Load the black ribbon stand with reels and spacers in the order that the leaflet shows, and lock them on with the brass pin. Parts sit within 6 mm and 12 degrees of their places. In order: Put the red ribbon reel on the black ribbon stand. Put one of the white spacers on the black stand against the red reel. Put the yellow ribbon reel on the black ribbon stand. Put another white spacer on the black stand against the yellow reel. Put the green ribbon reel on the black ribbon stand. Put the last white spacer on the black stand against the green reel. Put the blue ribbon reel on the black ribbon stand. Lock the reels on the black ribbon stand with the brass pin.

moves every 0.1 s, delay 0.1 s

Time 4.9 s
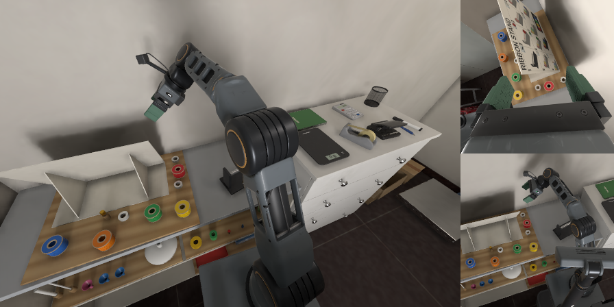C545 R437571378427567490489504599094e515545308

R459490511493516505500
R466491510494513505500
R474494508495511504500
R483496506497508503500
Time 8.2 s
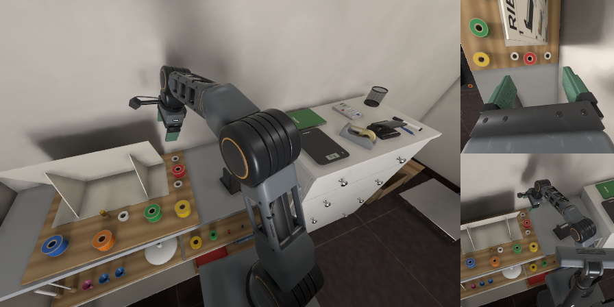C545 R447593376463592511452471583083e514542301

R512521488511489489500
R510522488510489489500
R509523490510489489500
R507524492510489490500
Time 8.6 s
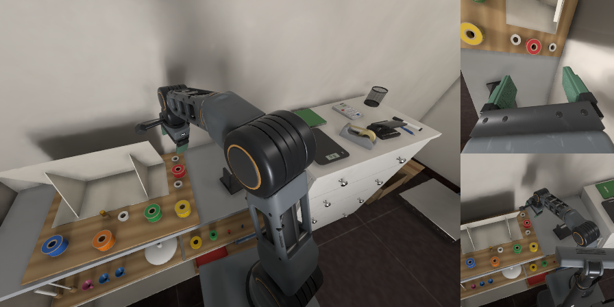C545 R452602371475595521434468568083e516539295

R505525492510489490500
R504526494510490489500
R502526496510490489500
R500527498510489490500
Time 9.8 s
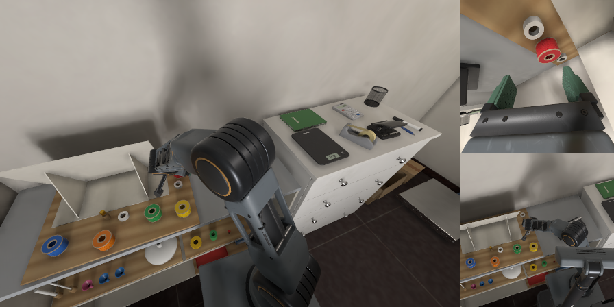C545 R449636368499582558401489513083e503544297

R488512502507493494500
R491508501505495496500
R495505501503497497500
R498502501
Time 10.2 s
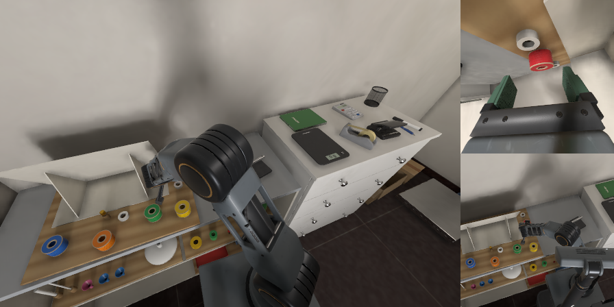C545 R444642369500575566400499502083e496548299

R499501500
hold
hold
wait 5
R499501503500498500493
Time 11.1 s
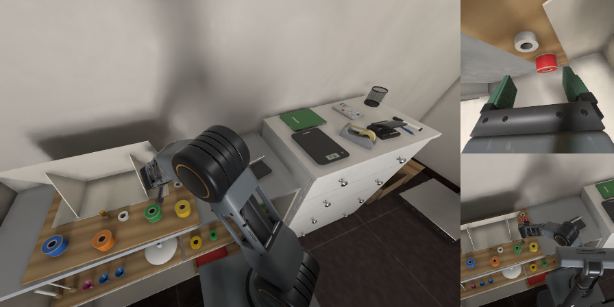C545 R443643369500574567400500501083e495549299

R498502506500495500500
R498504510500491500500
R497505514500488500500
R497506517500487500500
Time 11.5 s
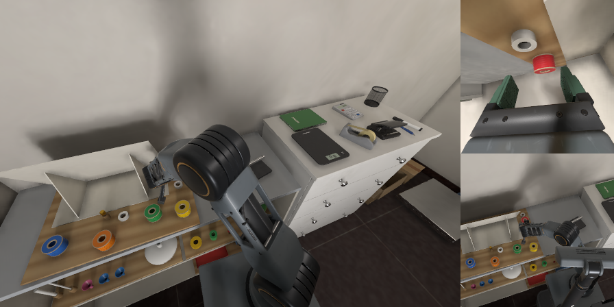C545 R442644372495574567400500493076e495549300

R497507518500488500500
R497510518500490500500
R497512518500493500500
R497514516
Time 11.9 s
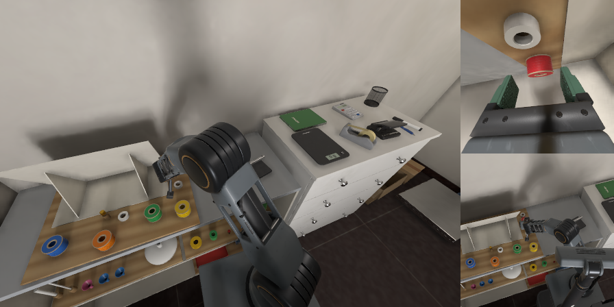C545 R441647379484575565403500476076e495552306

R497514514
R498512511
R498509508500500500477
R498505504
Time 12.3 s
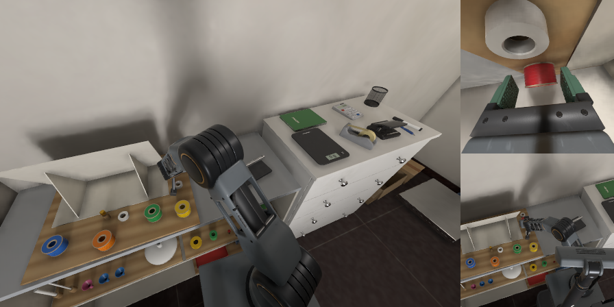C545 R440653385482575564404500473076e493557311

R499502502
hold
hold
hold
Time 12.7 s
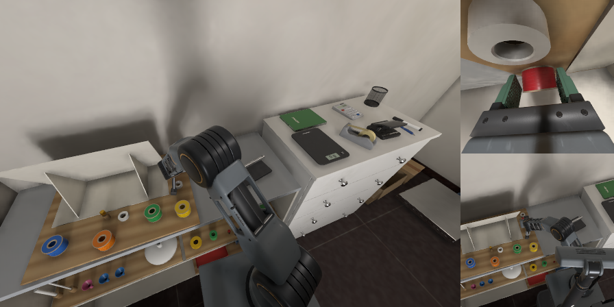C545 R439655387482575564404500473059e492558312

hold
hold
R500501500500500500494
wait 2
R500498500
R499494500
R497489501498502501500
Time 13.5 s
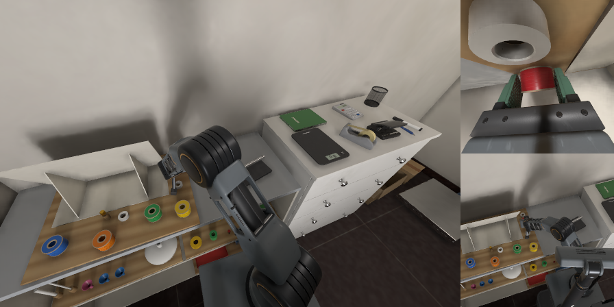C545 R439655387482575564404500473057e492558312

R496485501495504502500
R498481502492505503500
R503479502490507504500
R512481503487509505500
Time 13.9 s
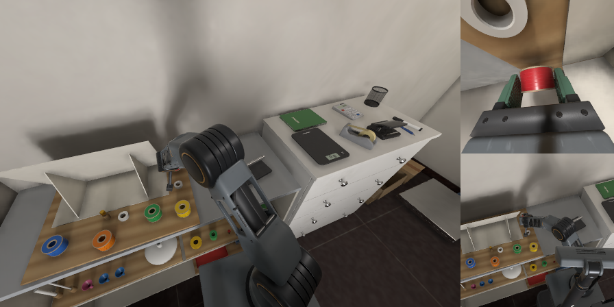C545 R438648387483578560403496478057e494556311

R520485504486510505500
R530489505486510506500
R538493505485510506500
R544496506485510505500
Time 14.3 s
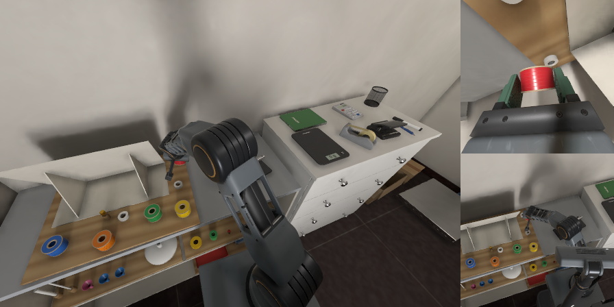C545 R447641389485588546401486494057e501552311

R545498507485510505500
R546498507485510505500
R547497508486510505500
R547495509486510505500
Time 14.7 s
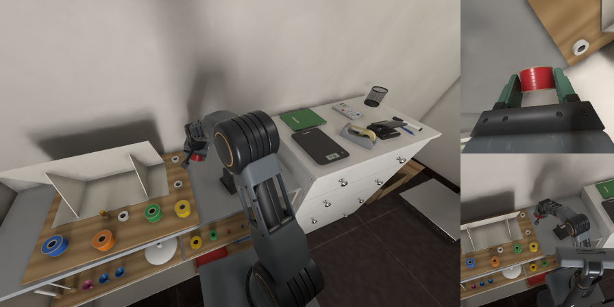C545 R466640392483595527403479513057e510550314

R547494511485510505500
R547494512485510505500
R547494513486511505500
R547494513486511505500
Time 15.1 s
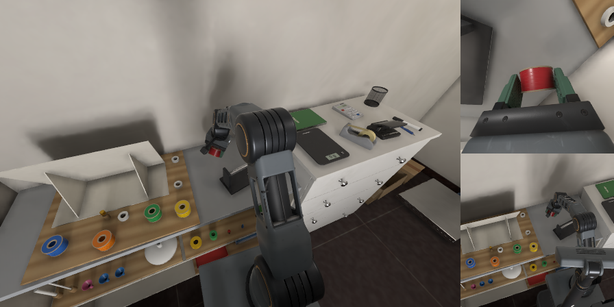C545 R487638397478597509409476533057e519551319

R547494514486510505500
R547494515485510505500
R547493515486510505500
R547495514486510505500
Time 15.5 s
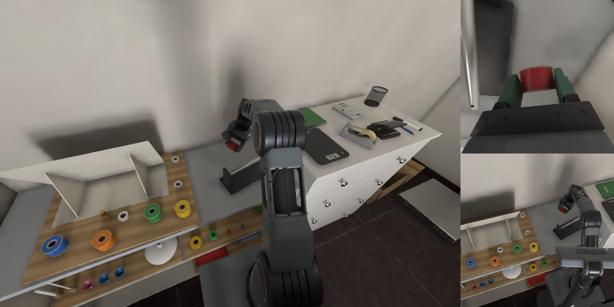C545 R508635403470595492417479552057e529557328

R546497511486510505500
R545500506485510505500
R544502500486510505500
R540506492486510505500
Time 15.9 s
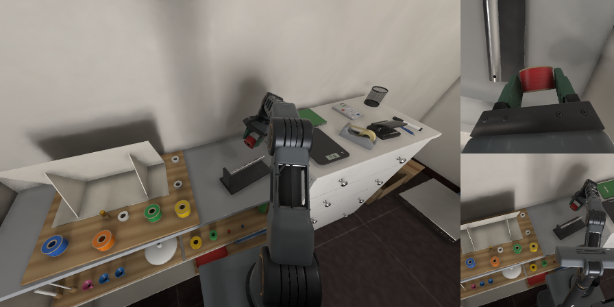C545 R528633408461589477428486568057e539568337

R534509487487509505500
R525510485489508504500
R518509485491506503500
R511506488494504502500
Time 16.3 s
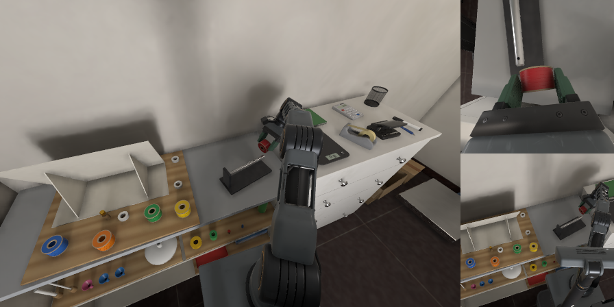C545 R543637403450580467439495579057e549574340

R506504493496502501500
R502502496498501500500
hold
R500500499
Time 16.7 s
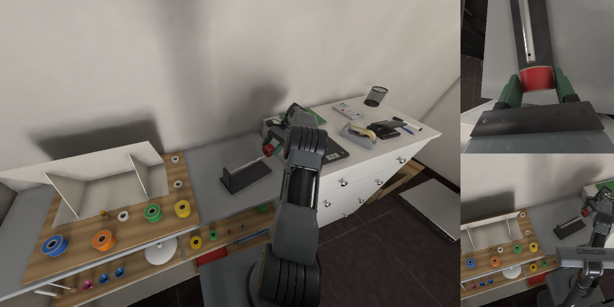C545 R547639399447577463443500582057e551575339

hold
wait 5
R500501499500500501509
R500502498
R499503497499501500500
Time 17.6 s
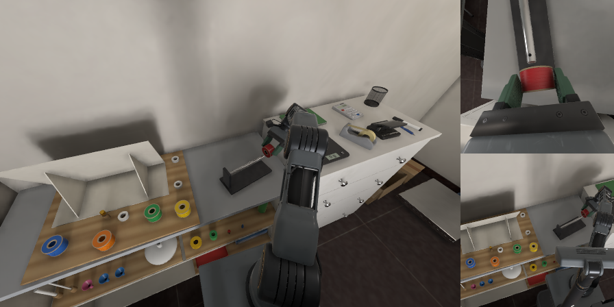C545 R547639399447577463443500582057e551575339

R498504496
R497505494
R496504494500500501500
R494502494
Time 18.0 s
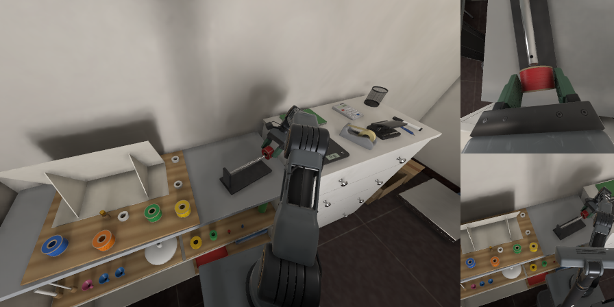C545 R546641397447576463443500582058e551573338

R492501493
R489501492
R486501491
R482501488
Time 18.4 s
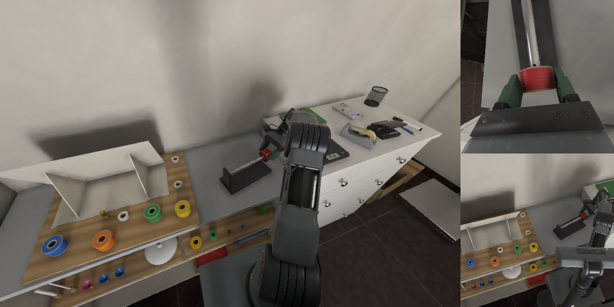C545 R542642394446576463443500582058e549570337

R478501485500500500509
R473501481
R469501479
R467500477
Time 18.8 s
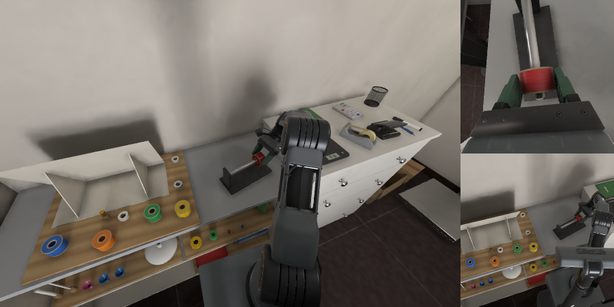C545 R533642388446576463443499583058e545563333

R466500476
R465500475
R466500475
R468500477
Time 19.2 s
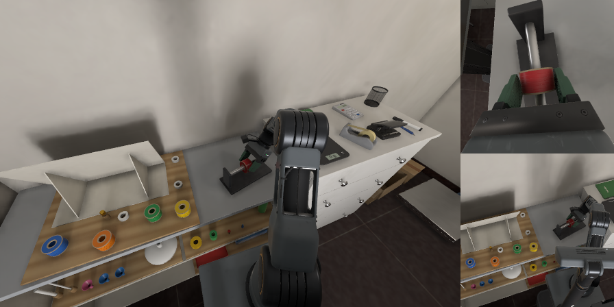C545 R518642377446576464444499583058e538555326

R472500479
R479500484
R486500489
R493500493
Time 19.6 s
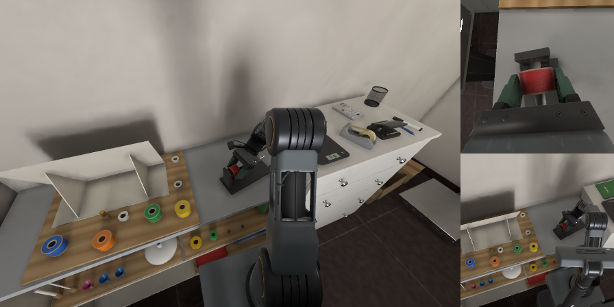C545 R506642369446576464444499583058e533550321

R497500496499500500514
R499500497499500500512
hold
hold
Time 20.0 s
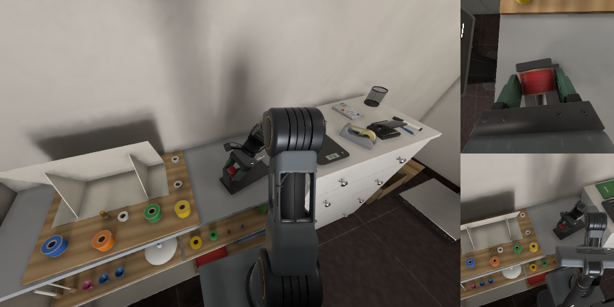C545 R503642367446576463444500583064e532549320

hold
R501500501
hold
hold
hold
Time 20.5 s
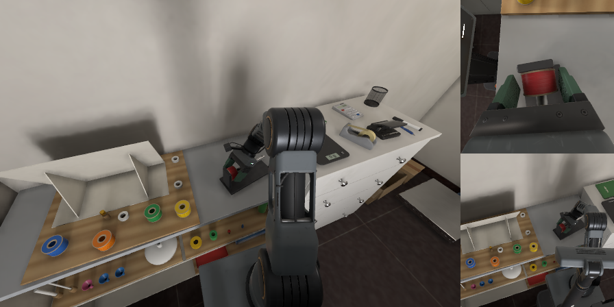C545 R503642367446576463444500583070e532550320

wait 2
R501495501
R502490501
R503484502501500500500
R502479503501499500500
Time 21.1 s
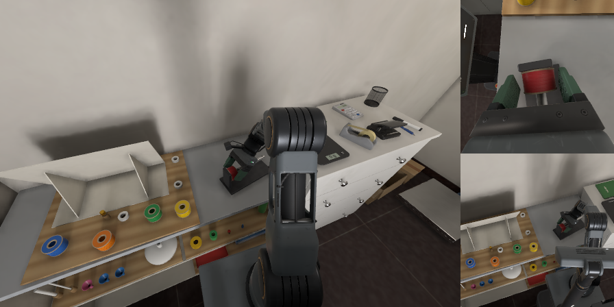C545 R504640367446576463444500583070e532549319

R501477506503496500500
R499478508505494501500
R495483509508492502500
R492488510510489502500
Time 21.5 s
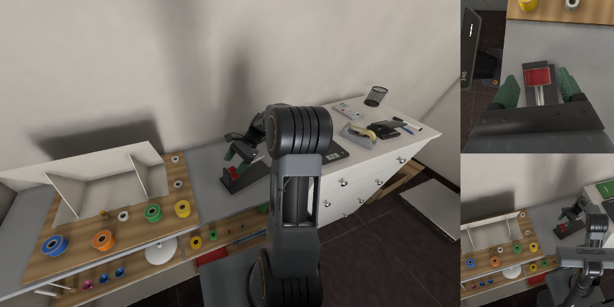C545 R504631370447577464440496580070e532546316

R489492511511487502500
R487495512512487503497
R486497512513487503509
R486497512513487503500
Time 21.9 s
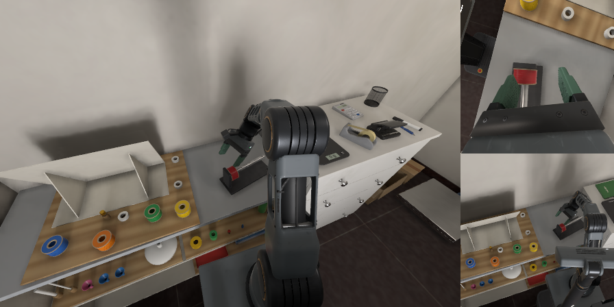C545 R499627375451581469425479563070e529546315

R485498511512487503500
R484499511512487502497
R484501510513487502500
R484503509513487503500
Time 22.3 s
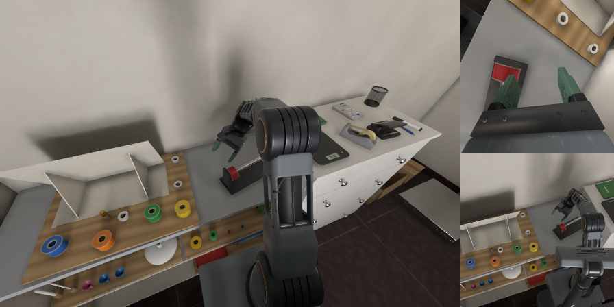C545 R493626379453584474416467544069e527547316

R483504509512487503500
R483505509512487503500
R483505508513487503509
R483506507513487503500
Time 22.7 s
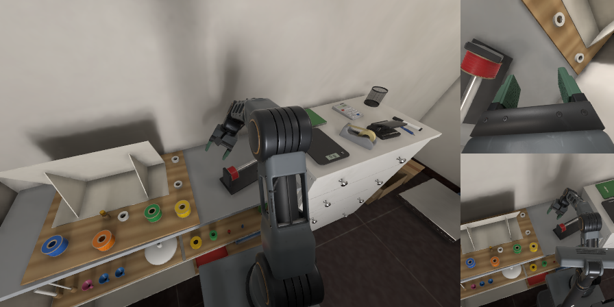C545 R485628383454587481412458519069e524548317

R483506507513487502500
R483507508512487502497
R483507508512487503497
R483507508513487503500
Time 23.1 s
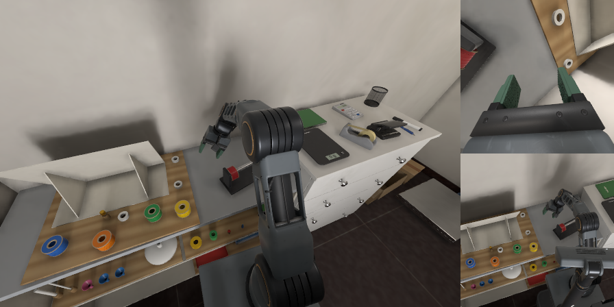C545 R477631387454588489412453489068e520550319

R483506507513487503500
R483506507512487503497
R483507507512487503497
R483507507513487502500
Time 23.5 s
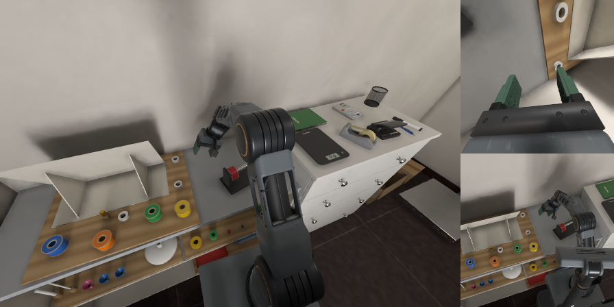C545 R469634390451587496420453463065e517552320

R483507508513487502500
R483506508513487503497
R484507507512487503497
R483507507512487503500
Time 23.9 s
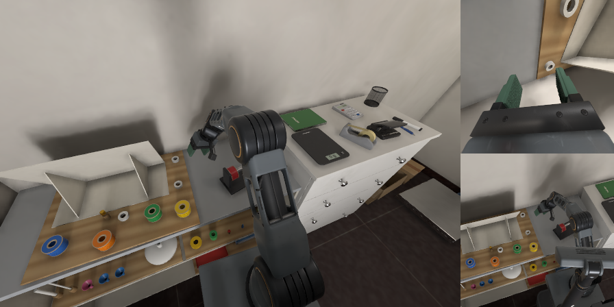C545 R462637393448585502431460439062e514554322

R482506508513487503500
R483506507513487503496
R483505506512487503500
R483505507512487502500
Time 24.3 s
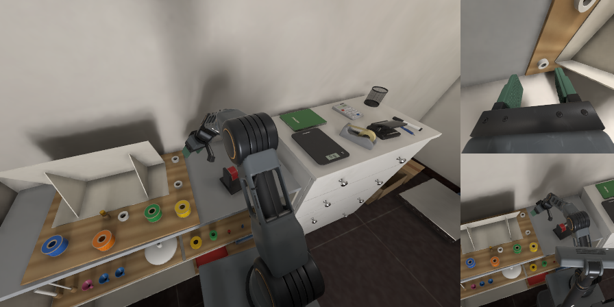C545 R455639396444583507445469422059e512557324

R483505507513487502497
R483505506513487503500
R483504506512487503500
R484504505511488503500
